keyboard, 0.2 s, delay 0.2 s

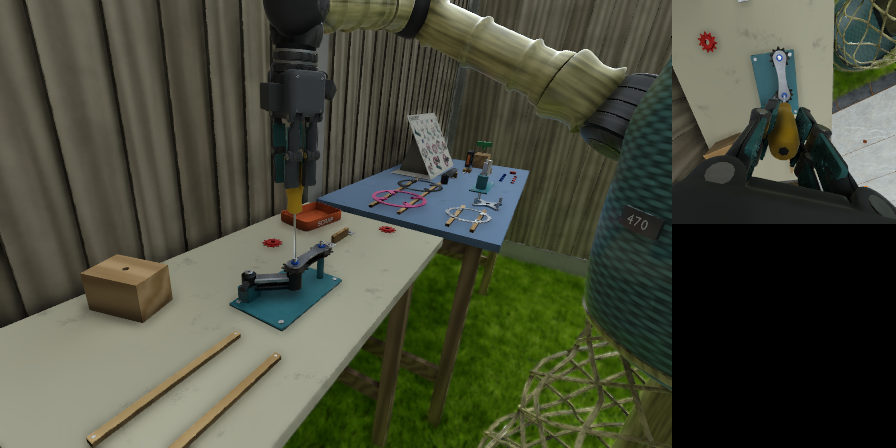R -57 131 530, 1 100 0, 57 -1 -82, 24. Camera 369, 2 38 93, 100 -6 0

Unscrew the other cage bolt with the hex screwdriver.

> d1 e21 x9
